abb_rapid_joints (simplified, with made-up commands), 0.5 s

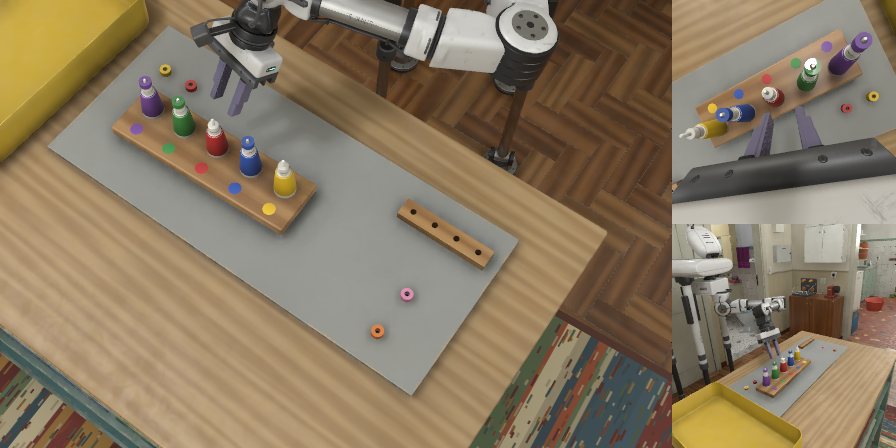R joints -20 91 81 112 108 83 -59, 687 -327 118, 36 -26 -89, -56 -83 1, 32. Torso joints 594. Camera 1439 16 1319, -44 -10 -90, -24 97 1
MoveAbsJ [-19.7,91.2,81.2,112.5,107.9,83.3,-58.9], v10, fine, tool0;
g_MoveTo 32.0;
Set_torso [594.4];

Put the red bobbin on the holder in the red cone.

MoveAbsJ [-18.6,85.4,89.6,126.5,132.6,73.2,-67.0], v200, fine, tool0;
